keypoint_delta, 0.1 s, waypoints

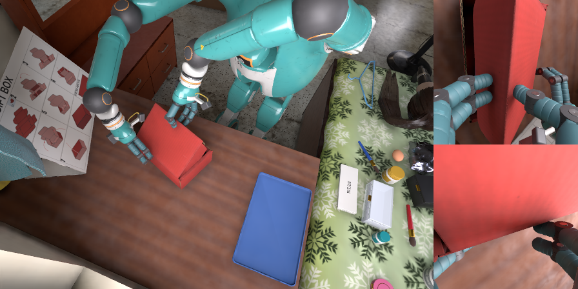R -205 747 391, 37 90 -22, 62 -42 -66, 61, tips 0 -39 138, 12 38 139, -12 38 138. L -82 638 450, -27 92 -29, -60 -39 -70, 23, tips 0 17 141, 12 -23 145, -12 -24 145. Base. Camera 796, 5 86 51, 100 -6 0

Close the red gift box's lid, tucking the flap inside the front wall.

R501500500501499497496503503t500500500i500500500m500499500 L502515501500500501494498494t500502502i500505500m500506499 B500500500
